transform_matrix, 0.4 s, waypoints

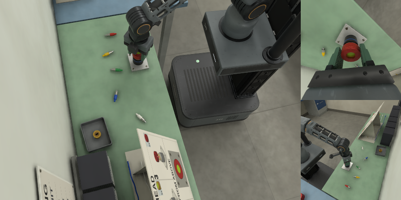R 529 134 73, 0 0 -100, -77 63 0, 46. Camera 628 717 1009, -11 -37 -92, -99 16 5
matrix: -0.634 -0.774 0.000 0.529 -0.774 0.634 0.003 0.134 -0.002 0.002 -1.000 0.073; gripper: 0.046

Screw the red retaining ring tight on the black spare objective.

matrix: -0.999 0.036 -0.004 0.529 0.036 0.999 -0.002 0.135 0.004 -0.002 -1.000 0.073; gripper: 0.035
